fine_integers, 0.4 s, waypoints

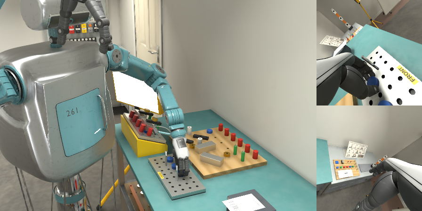R 452 -281 661, 0 0 -100, 100 0 0, 96, tips 15 -12 123, 21 106 124, 4 106 125. L 357 272 38, 0 0 -100, -79 61 0, 21, tips 15 -28 124, 24 -64 126, 5 -65 125. Base. Camera 896 -704 767, -51 78 -37, 84 54 -2
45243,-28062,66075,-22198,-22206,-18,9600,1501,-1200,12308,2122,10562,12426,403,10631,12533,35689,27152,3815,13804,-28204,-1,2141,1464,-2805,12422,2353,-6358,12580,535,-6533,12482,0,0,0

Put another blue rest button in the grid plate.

45232,-28044,66061,-22198,-22207,-18,9600,1500,-1198,12309,2123,10560,12426,403,10630,12534,35691,27152,3315,13805,-28215,-1,657,1715,-5336,11559,2135,-4956,12134,531,-5357,11999,9,-1,1
